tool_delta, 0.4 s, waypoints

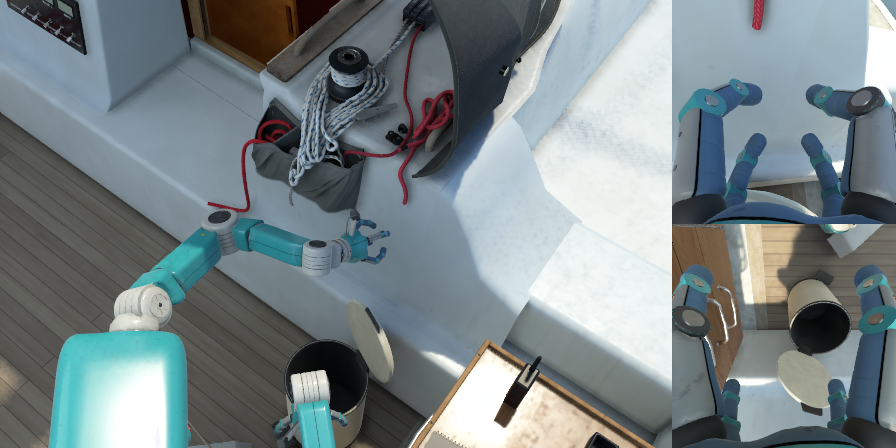R -23 1476 492, 0 100 0, -13 0 99, 126, tips 0 -73 123, 72 0 123, 0 72 123, -72 0 123. L 134 1432 956, 70 44 56, 60 -79 -13, 50, tips 0 32 123, 32 0 123, 0 -32 123, -31 0 123. Camera 2248, 2 82 57, 100 -2 0

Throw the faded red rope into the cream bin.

R500500500 L522519498488519497499t500500500i500500500m500501500r501500500
